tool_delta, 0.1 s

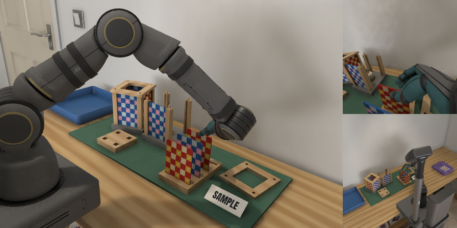R 106 410 784, -59 65 48, 65 4 76, 19, tips 13 24 105, 18 55 105, 3 55 106. Base. Camera 559, 1 41 91, 100 -3 0

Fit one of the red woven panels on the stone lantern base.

R498500509500500500493t500505500i500496500m500495500 B500500500
